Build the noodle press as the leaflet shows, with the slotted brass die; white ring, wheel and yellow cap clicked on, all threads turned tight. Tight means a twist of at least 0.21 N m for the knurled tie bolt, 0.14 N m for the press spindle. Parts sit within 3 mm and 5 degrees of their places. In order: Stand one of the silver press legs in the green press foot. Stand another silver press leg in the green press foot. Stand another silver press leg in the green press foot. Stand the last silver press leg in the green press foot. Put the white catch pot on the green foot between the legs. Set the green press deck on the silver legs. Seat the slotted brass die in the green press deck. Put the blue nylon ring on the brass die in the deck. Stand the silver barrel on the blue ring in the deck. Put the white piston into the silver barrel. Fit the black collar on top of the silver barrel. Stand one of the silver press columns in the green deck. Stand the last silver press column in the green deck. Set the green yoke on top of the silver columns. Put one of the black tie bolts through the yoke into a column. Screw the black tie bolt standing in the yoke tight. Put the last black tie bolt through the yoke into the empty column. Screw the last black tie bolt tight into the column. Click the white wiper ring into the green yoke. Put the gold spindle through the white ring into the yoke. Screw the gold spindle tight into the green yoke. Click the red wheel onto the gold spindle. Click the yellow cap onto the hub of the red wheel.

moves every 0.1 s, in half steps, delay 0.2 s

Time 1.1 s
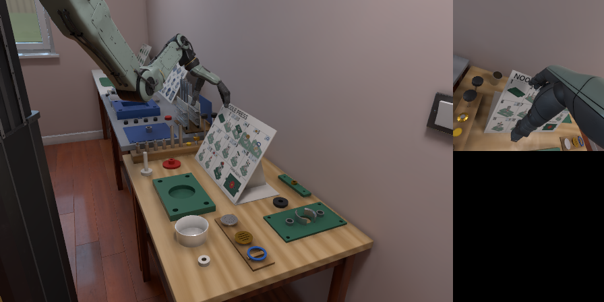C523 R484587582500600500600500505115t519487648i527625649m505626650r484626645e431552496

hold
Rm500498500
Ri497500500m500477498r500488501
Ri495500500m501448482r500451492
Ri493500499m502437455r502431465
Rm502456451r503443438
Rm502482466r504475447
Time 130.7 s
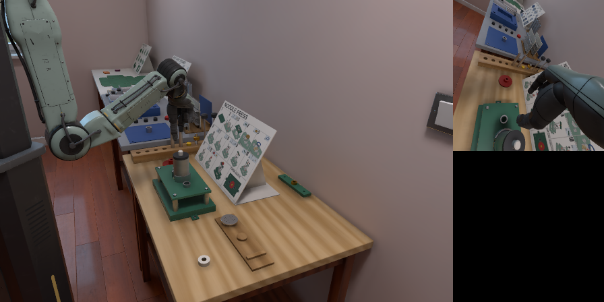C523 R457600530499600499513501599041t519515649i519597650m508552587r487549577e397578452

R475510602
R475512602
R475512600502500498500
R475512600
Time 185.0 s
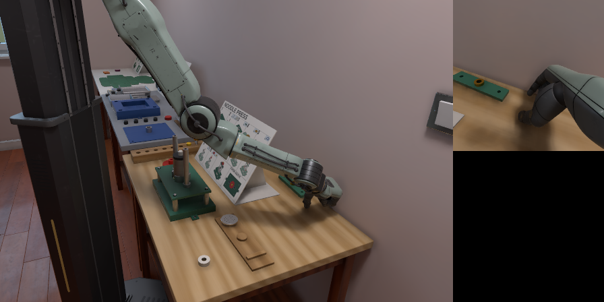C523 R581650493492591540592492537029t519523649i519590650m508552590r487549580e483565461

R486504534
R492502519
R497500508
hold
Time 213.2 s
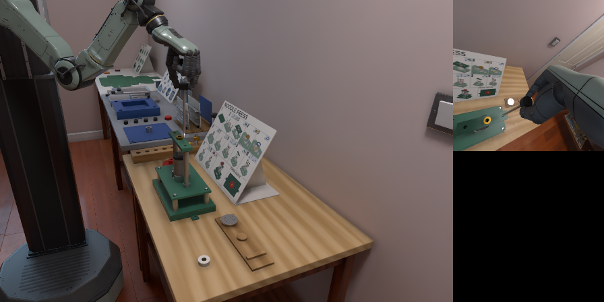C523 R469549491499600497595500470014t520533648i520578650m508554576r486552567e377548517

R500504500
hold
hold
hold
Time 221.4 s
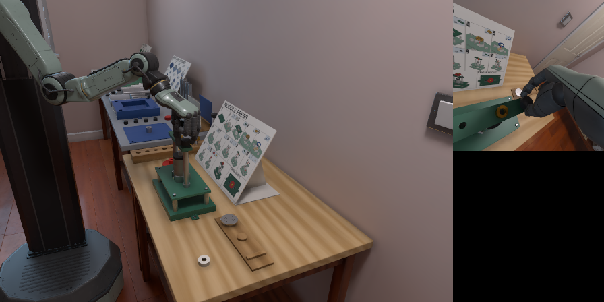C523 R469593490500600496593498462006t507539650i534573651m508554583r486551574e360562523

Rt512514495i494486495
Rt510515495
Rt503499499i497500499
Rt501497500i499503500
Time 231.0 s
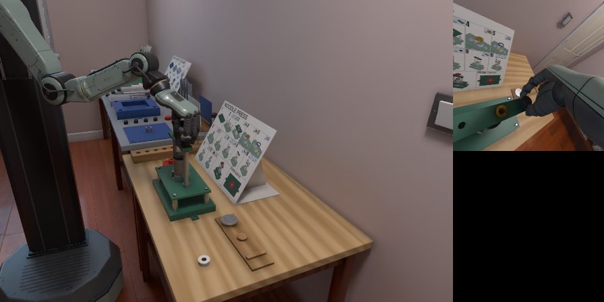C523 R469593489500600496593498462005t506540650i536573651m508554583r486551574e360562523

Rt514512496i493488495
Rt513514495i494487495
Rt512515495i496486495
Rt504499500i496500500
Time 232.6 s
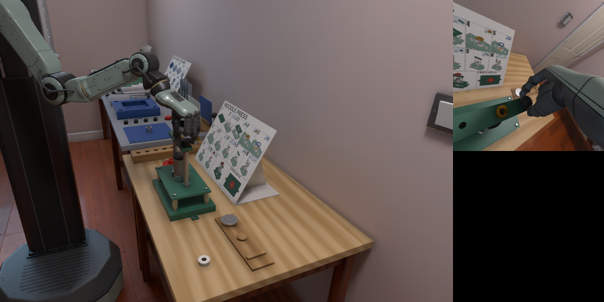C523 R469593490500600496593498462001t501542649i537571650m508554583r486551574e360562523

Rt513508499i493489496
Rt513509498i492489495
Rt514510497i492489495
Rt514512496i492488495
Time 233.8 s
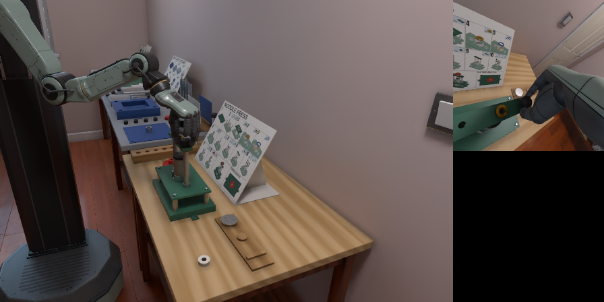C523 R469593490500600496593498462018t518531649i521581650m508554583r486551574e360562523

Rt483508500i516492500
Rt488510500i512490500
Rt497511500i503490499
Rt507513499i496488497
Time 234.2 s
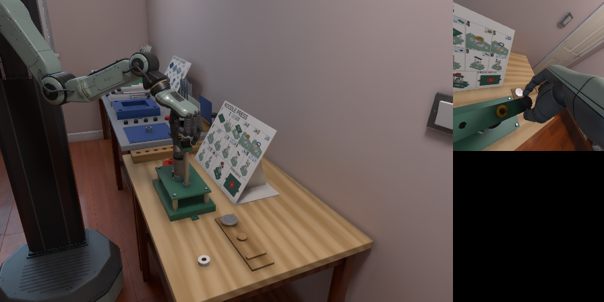C523 R469593490500600496593498462012t502534649i537577651m508554583r486551574e360562523

Rt512514499i492486496
Rt513508500i493489497
Ri493489496
Rt513508499i493489496
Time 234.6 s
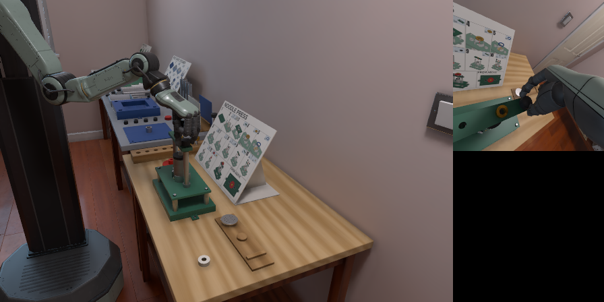C523 R469593490500600496593498462001t502542649i537571651m508554583r486551574e360562523

Rt513509498i493489495
Rt513510497i492489495
Rt513511496i492488495
Rt514513496i493487495
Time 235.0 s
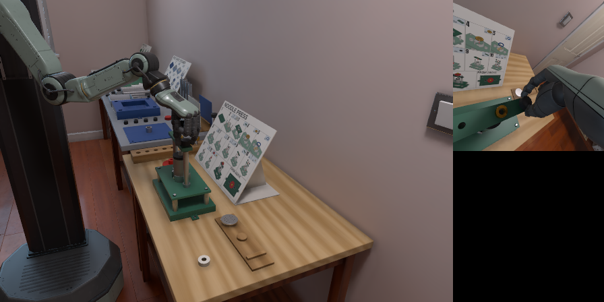C523 R469593489500600496593498462007t507538650i533574651m508554583r486551574e360562523

Rt513514495i495486495
Rt511515495i496486495
Rt504500499i497501499
Rt502497500i499504500
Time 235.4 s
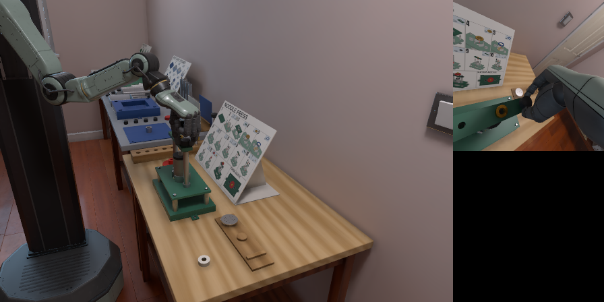C523 R469594489500600496593498462013t516534649i523577650m508554583r486551574e360562523

Rt500496500i500505500
Rt496498500i504503500
Rt489501500i511499500
Rt484507500i516494500
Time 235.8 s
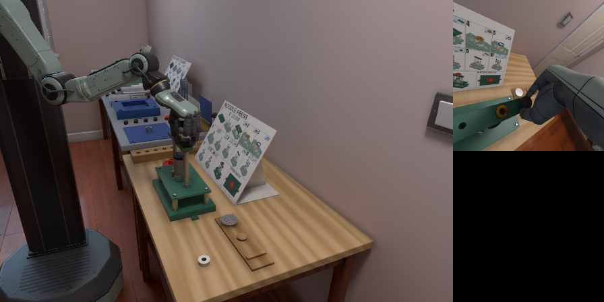C523 R469593490500600496593498462019t518530649i521582650m508554583r486551574e360562523

Rt484510500i514491500
Rt493510500i507491500
Rt503512499i498489498
Rt511514499i493486496
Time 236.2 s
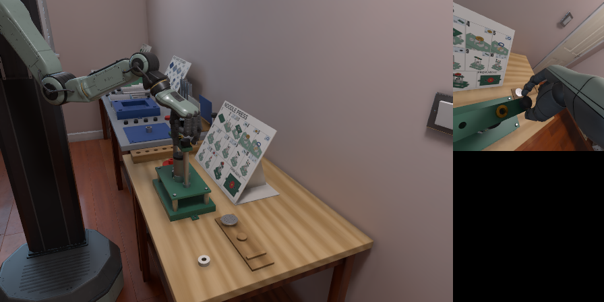C523 R469593490500600496593498462009t499537649i539575650m508554583r486551574e360562523

Rt512513499i492486496
Rt513507500i494489497
Rt513507499i493489496
Rt513508498i492489495
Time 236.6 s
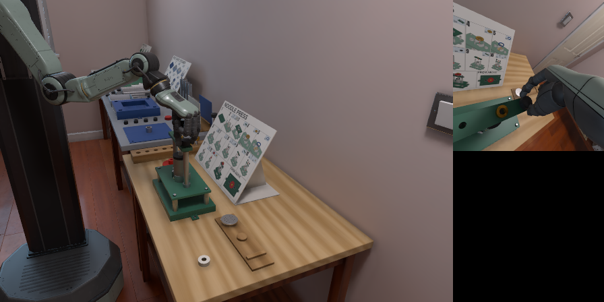C523 R469593490500600496593498462001t502542649i537571651m508554583r486551574e360562523

Rt513509498i492489495
Rt514511497i492489495
Rt514512496i493488495
Rt514513496i494487495
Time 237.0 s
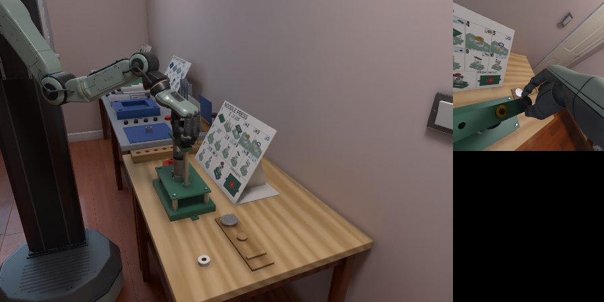C523 R469593489500600496593498462008t507537649i531575651m508554583r486551574e360562523

Rt513515496i496486496
hold
Rt502498500i498502500
Rt500495499i499505499
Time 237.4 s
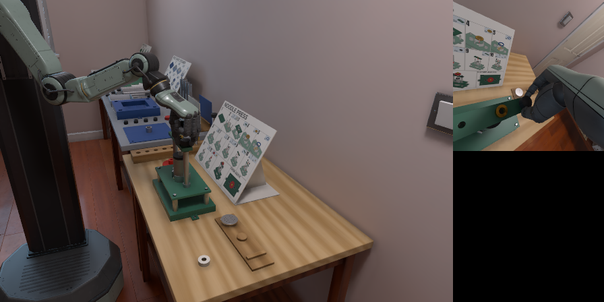C523 R469593489500600496593498462013t516534649i522578650m508554583r486551574e360562523

Rt498496499i502504499
Rt492499500i508501500
Rt485504500i514496500
Rt483509500i515491500
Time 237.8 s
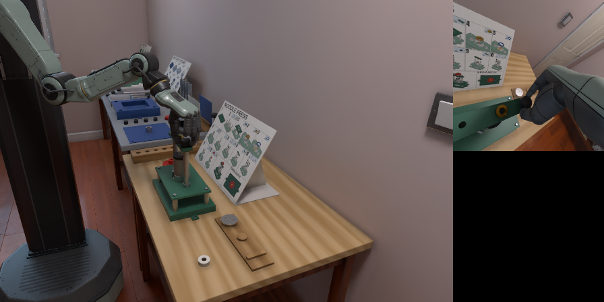C523 R469593490500600496593498462019t517530649i522582650m508554583r486551574e360562523

Rt489510500i510491500
Rt499511500i502490499
Rt509513499i495488497
Rt512514499i492486496
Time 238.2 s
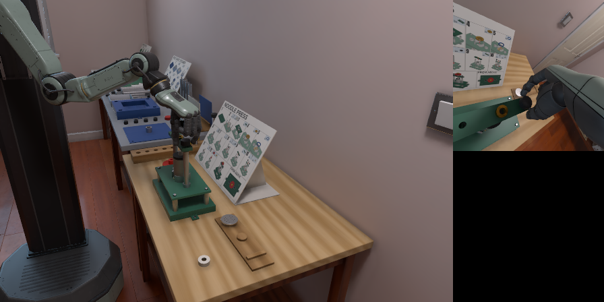C523 R469593490500600496593498462006t499538649i539573650m508554583r486551574e360562523

Rt513508500i493489497
Rt513507500
Rt513508499i493489496
Rt513509497i492489495
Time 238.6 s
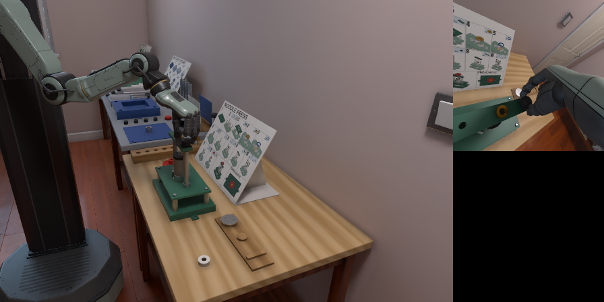C523 R469593490500600496593498462003t504541649i536572651m508554583r486551574e360562523

Rt514510497i492489495
Rt514511496i492488495
Rt514513496i493487495
Rt513515496
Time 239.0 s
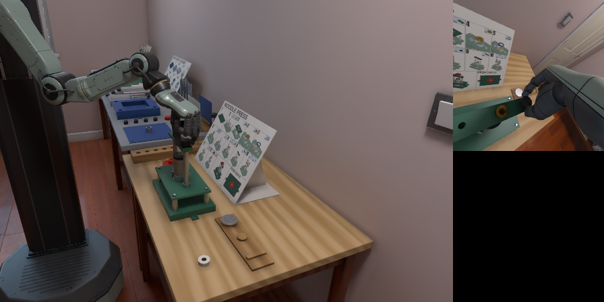C523 R469593489500600496593498462010t509536649i530575651m508554583r486551574e360562523

Rt511516496i498486496
Rt503499500i498501500
Rt501496499i499504500
Rt499496499i500505499
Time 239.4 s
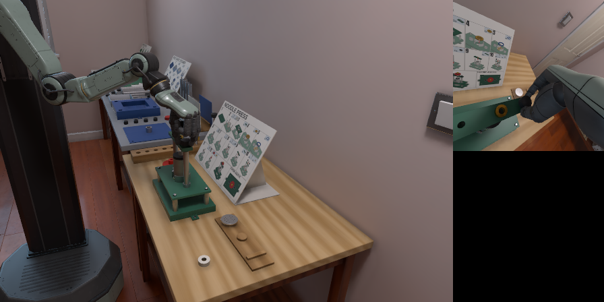C523 R469593489500600496593498462013t518534649i521578650m508554583r486551574e360562523

Rt495498500i505502500
Rt488502500i512498500
Rt483507500i516493500
Rt485510500i513491500
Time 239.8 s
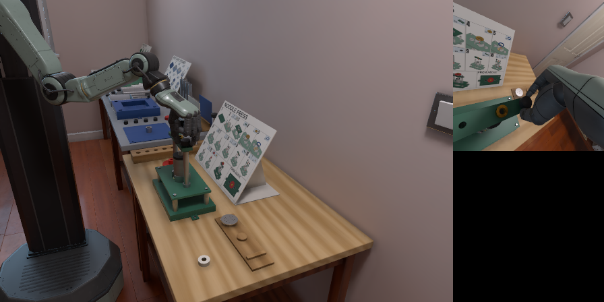C523 R469593490500600496593498462019t515530649i524582650m508554583r486551574e360562523

Rt494510500i505491500
Rt505512500i497488498
Rt512514499i492486496
Rt514509500
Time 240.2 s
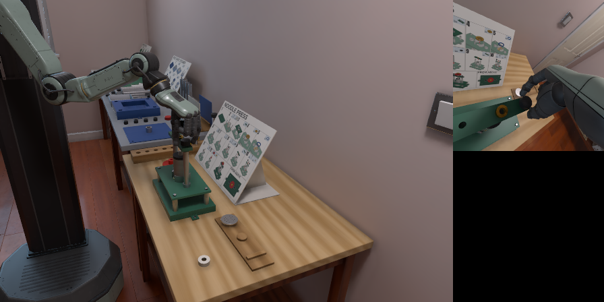C523 R469593490500600496593498462004t499540649i539572651m508554583r486551574e360562523

Ri494489496
Rt513508499i494490496
Rt513508498i492489495
Rt514509497i492489495
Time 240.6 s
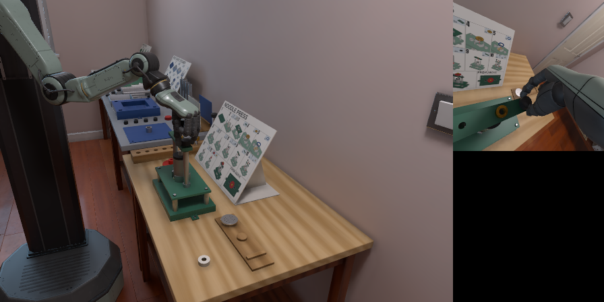C523 R469593489500600496593498462003t504541649i536572651m508554583r486551574e360562523

Rt514510497i492488495
Rt515512496i493488495
Rt514514496i494487495
Rt512515496i496486496
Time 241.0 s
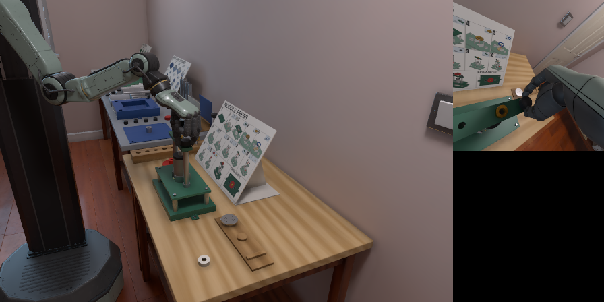C523 R469593489500600496593498462010t510536649i528576651m508554583r486551574e360562523

Rt504499500i496500500
Rt501497500i498503500
Rt501495499i500504499
Rt497497499i503503499
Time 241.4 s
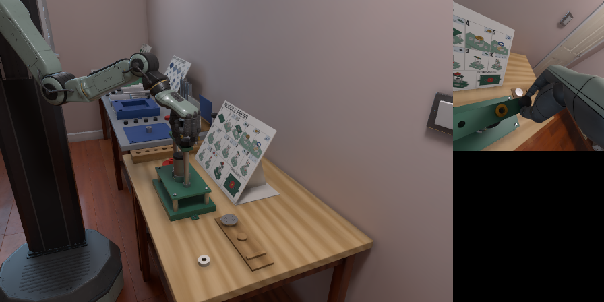C523 R469593489500600496593498462015t518533649i520579651m508554583r486551574e360562523

Rt491500500i510500500
Rt484505500i515495500
Rt484510500i515491500
Rt491510500i509491500
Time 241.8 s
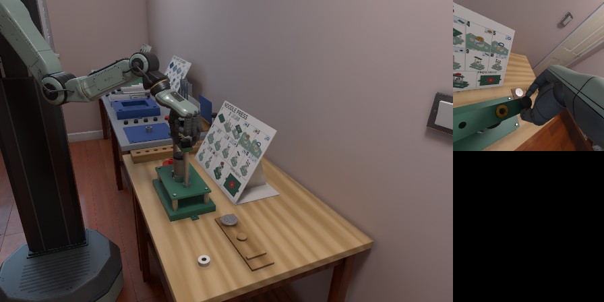C523 R469593490500600496593498462019t511530649i528581650m508554583r486551574e360562523

Rt501512500i500490499
Rt510514499i493487497
Rt512514499i492486496
Rt513507500i493489497
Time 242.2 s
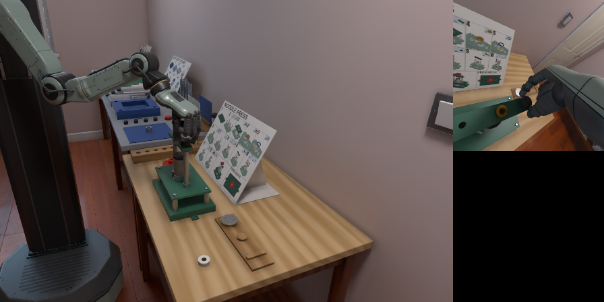C523 R469593490500600496593498462001t501542649i539571650m508554583r486551574e360562523

Rt513507499
Rt514507499i493490496
Rt513509498i492489495
Rt514510497i492489495
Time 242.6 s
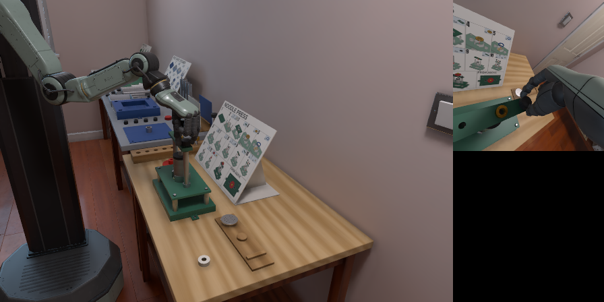C523 R469593489500600496593498462004t505540649i536572651m508554583r486551574e360562523

Rt514512496i492488495
Rt514513496i494487495
Rt512515495i495486495
Rt510515496
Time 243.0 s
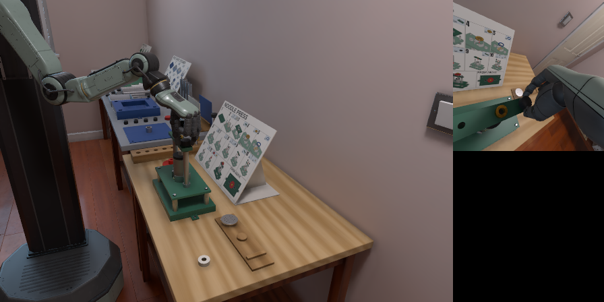C523 R469593489500600496593498462011t512535649i526577651m508554583r486551574e360562523

Rt503498500i498502500
Rt501495500i500505500
Rt499496500i501505500
Rt493498500i506502500
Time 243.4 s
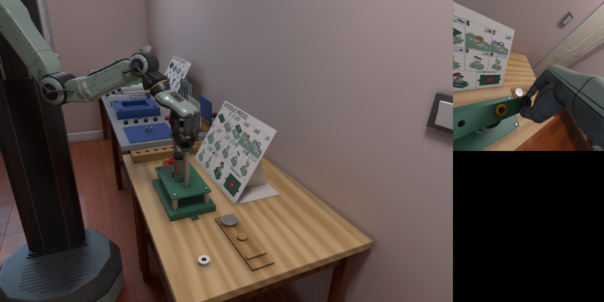C523 R469593489500600496593498462015t518532649i521579650m508554583r486551574e360562523

Rt486503500i513497500
Rt483508500i516492500
Rt488510499i512490499
Rt497511499i503490499
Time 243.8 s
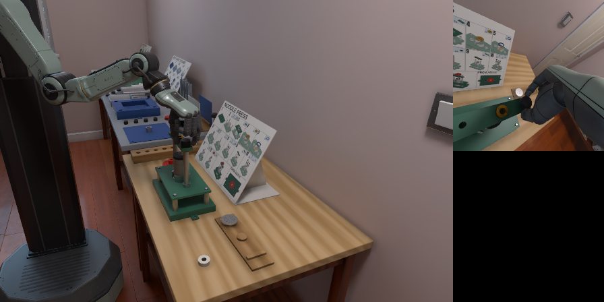C523 R469593490500600496593498462017t507531649i531580651m508554583r486551574e360562523

Rt507513499i496488497
Rt511514499i492486496
Rt513508500i493489497
hold
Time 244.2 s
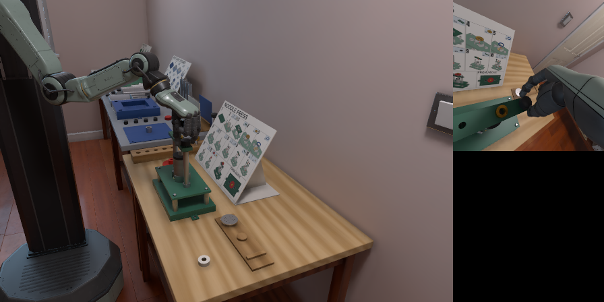C523 R469593490500600496593498462001t502543649i538570650m508554583r486551574e360562523

Rt513507499i493490496
Rt513508498i492489495
Rt514509497i492489495
Rt515511497i493488495
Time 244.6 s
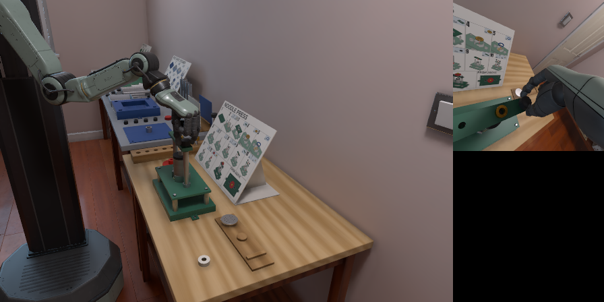C523 R469593490500600496593498462005t505540649i534573651m508554583r486551574e360562523

Rt514512496i493487495
Rt513514496i494487495
Rt511515496
Rt503499500i497501500
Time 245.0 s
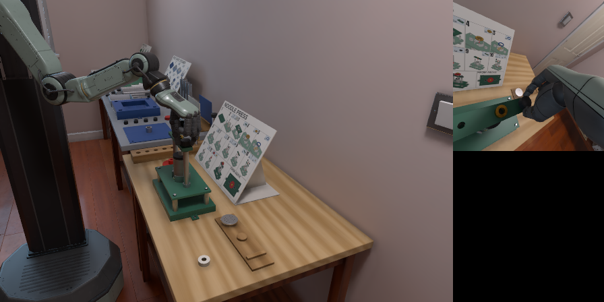C523 R469593489500600496593498462012t514535649i524577650m508554583r486551574e360562523

Rt501496500i499504500
Rt501495500i500505500
Rt497497500i505503500
Rt489501500i511499500
